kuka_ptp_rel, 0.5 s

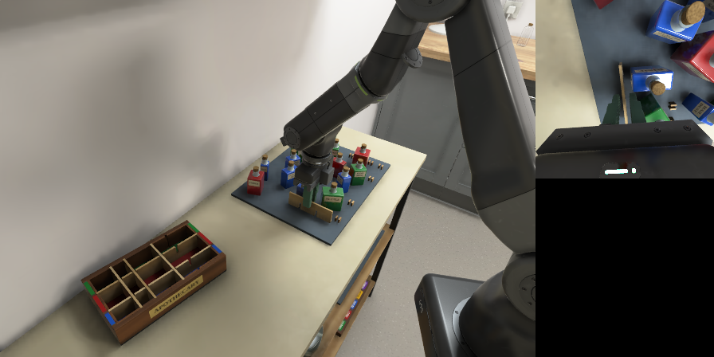R joints 34 46 94 0 40 -8, 413 -319 50, 0 0 -100, -44 -90 0, 16. Torso joints 470. Base. Camera 432 375 638, 10 -79 -61, -99 -16 4

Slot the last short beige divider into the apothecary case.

PTP_REL {A1 -0.04, A2 0.22, A3 0.06, A4 0.04, A5 -0.15, A6 0.02}
GRIP(0.0)
